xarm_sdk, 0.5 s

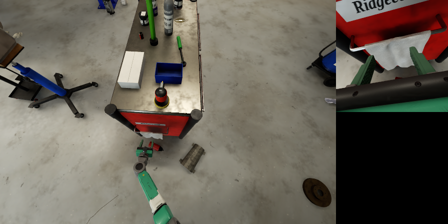R 345 168 673, 82 0 -58, 0 -100 0, 70. Base. Camera 255 4 1564, 36 2 -93, 7 -100 0
arm.set_servo_cartesian([344.7, 168.0, 673.2, 180.0, -54.7, 0.1])
arm.set_gripper_position(541)
base.move(0.0, 0.0, 0.0)

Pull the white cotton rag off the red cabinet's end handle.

arm.set_servo_cartesian([395.5, 156.3, 635.0, 180.0, -54.9, 0.0])
base.move(0.3, 0.0, 0.0)
